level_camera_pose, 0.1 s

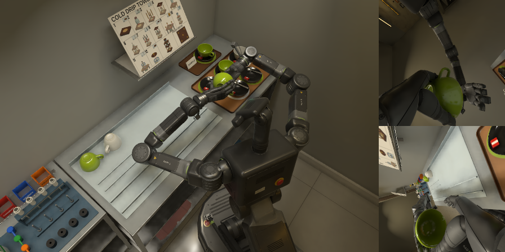R 188 989 1003, -36 -29 -89, -61 79 -1, 96, tips 15 -24 117, 21 117 118, 4 117 118, -13 118 115, -29 114 95. L 167 972 950, 33 0 95, -93 15 32, 93, tips 15 7 124, 21 -102 125, 4 -100 126, -12 -100 121, -28 -100 105. Base. Camera 1284, 0 81 58, 100 0 0
R547747501464471411439579499096t500500500i500500500m500500500r500500500l500500500 L542743487533500595407515532093t500500500i500500500m500500500r500500500l500500500 B500500500

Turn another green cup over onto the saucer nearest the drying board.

R546746499464471411438579500096t500500499i500499500l500500501 L542743488533500595407515532078t499477503i499514503m500511500
